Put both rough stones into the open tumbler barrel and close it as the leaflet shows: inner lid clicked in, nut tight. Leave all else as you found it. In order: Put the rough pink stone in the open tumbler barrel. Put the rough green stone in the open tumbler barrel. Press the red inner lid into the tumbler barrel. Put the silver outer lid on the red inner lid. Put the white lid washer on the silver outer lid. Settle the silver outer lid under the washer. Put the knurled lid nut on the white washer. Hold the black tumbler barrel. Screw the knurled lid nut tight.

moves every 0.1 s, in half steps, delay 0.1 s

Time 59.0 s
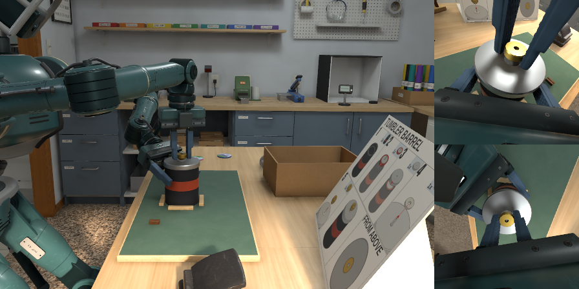C513 R480567494500600500597500525025e446518427 L480581491566543438432500427088e438538598

R502500498500516500508
R500500500500462500500
R498500500500420500500
R498500500500398500500
R500500500500390500500e500500500
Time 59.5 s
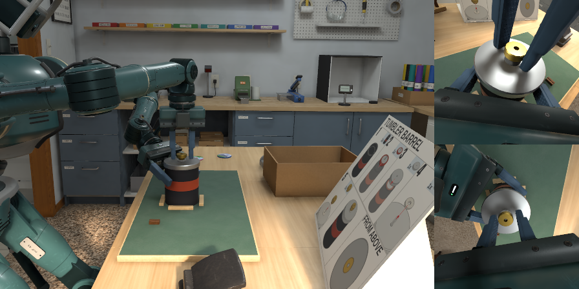C513 R480567494500600500594500534033e446518427 L480581491566543438432500427088e438538598

R500500500500388500500
R500500500500388500500
R500500500500388500500
R500500500502388500500
R500500500502388500500
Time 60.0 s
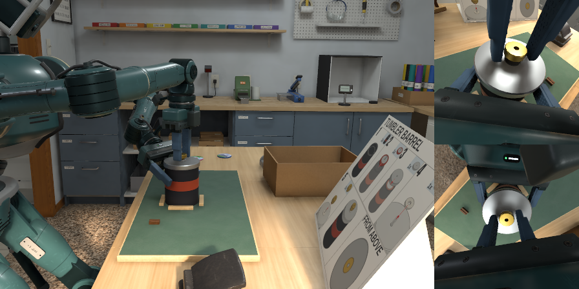C513 R480567494500600500532500595033e447519427 L480581491566543438432500427088e438538598

R500500500500388500500
R500500500500388500500
R500500500500388500500
R500500500500390500500
R500500500500390500500
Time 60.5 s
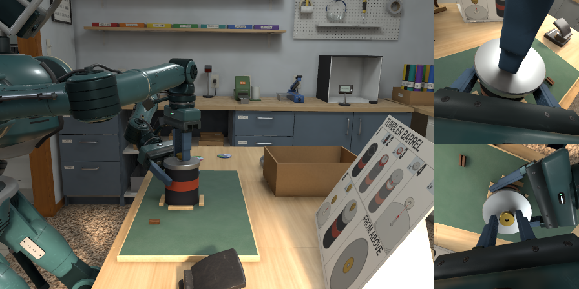C513 R480567494500600500436500577033e447521427 L480581491566543438432500427088e438538598

R500500500500388500500
R500500500500388500500
R500500500500388500500
R500500500500388502500
R500500500500388502500
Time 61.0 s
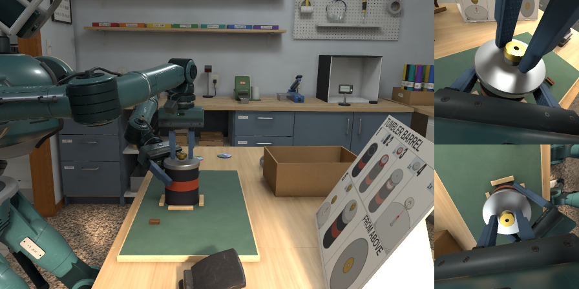C513 R480567494501600500401501487033e447522427 L480581491566543438432500427088e438538598

R500500500502388500500
R500500500502390500500
R500500500500388500500
R500500502500390500500
R500500500500388500500
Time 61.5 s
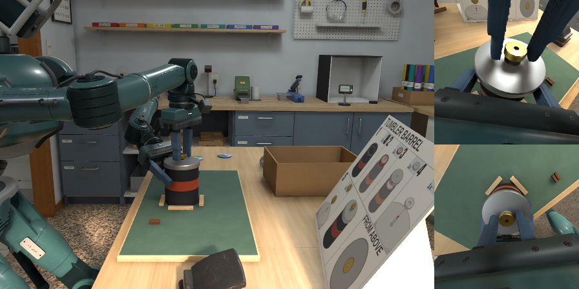C513 R480567494500600500458500409033e447524427 L480581491566543438432500427088e438538598

R500500500500392500500
R500500500500406500500
R500500500500428500500
R500500500500458500500
hold
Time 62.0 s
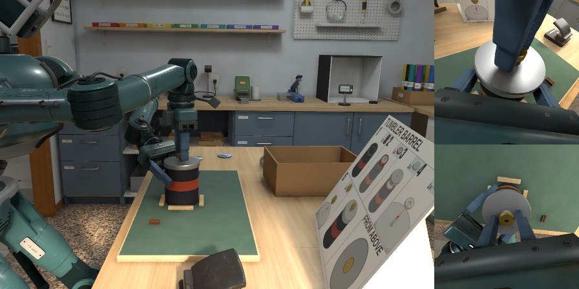C513 R480567494500600500543500410033e447524427 L480581491566543438432500427088e438538598

hold
hold
R500500500500528500487e498492498
R500500498500558500500
R500500498500584500500
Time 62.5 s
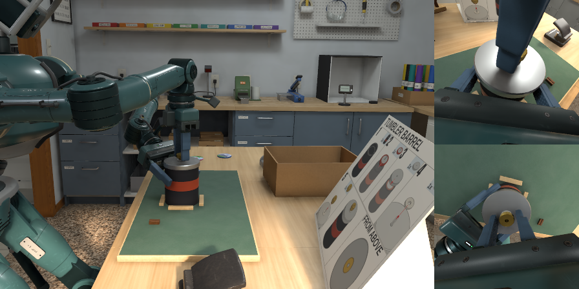C513 R480567494500600500537500407027e447523427 L480581491566543438432500427088e438538598

R500500500500600500500
R500500500500608500500
R500500500500612500500
R500500500500612500500
R502500500500612500500
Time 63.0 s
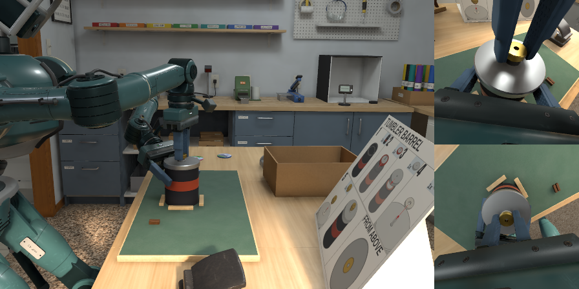C513 R480567494500600500457500410024e447523427 L480581491566543438431500427088e438538598

R502500500500612500500
R502500500498612500500
R500500500498612500500
R500502500500612500500
R502502500500612500500
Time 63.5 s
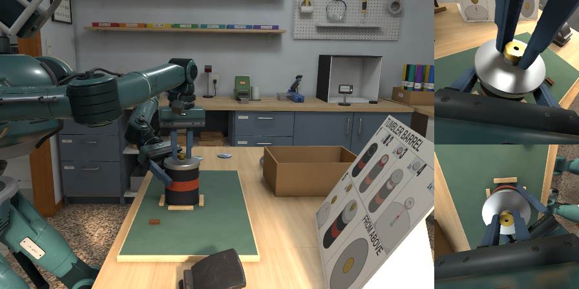C513 R480567494500600500400500498024e447522427 L480581491566543438431500427088e438538598

R502500500498610500500e498488500
R502500500498612500500
R502502500500612500500
R502502500500612498500
R502502500498612498500
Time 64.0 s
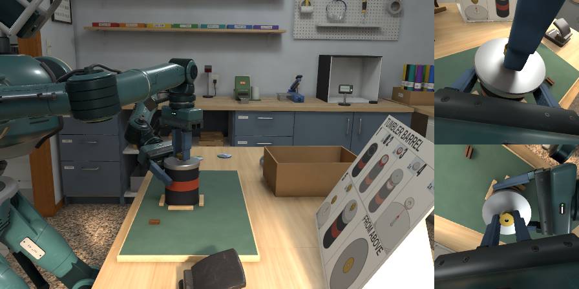C513 R480567494500600500437499578024e447521427 L480581491566543438431500427088e438538598

R502500500498612500500
R502500500498612500500
R502500498498612500500
R502502498498612500500
R502500498498612500500
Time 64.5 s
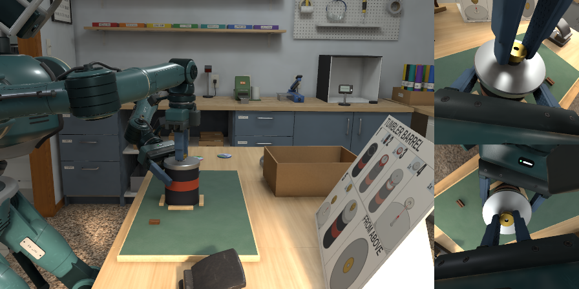C513 R480567494500600500541500591024e447519427 L480581491566543438432500427088e438538598

R502500498498612500500
R502500498498612500500
R502500498498610500500
R502500498498594500500e498488500
R502500498498568500510
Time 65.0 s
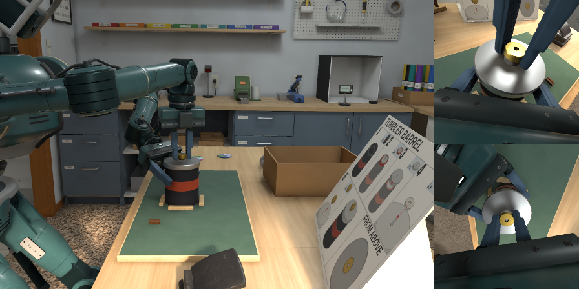C513 R480567494500600501597500524024e446518427 L480581491566543438432500427088e438538598

R502500498498516500500
R500500500500462500500
R498500502500418500500
R498502500500398500500
R500502500500390500500
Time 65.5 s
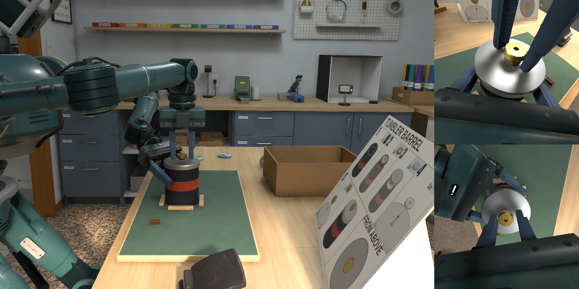C513 R480567494500600500594500534034e446518427 L480581491566543438432500427088e438538598

R500500500500388500500
R500498500500388500500
R500500500502390500500
R500500500502390500500
R500500500500388500500
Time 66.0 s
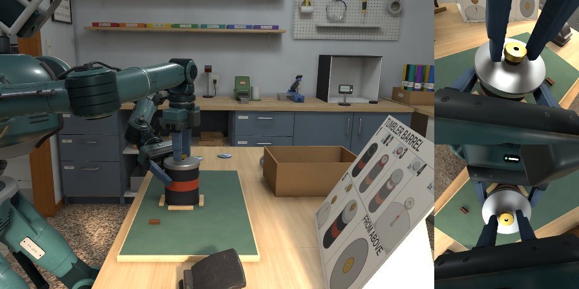C513 R480567494500600500531500595034e447520427 L480581491566543438432500427088e438538598

R500500500500388500500
R500500500500390500500
R500500500500388500500
R500500500500390500500
R500500500500390500500
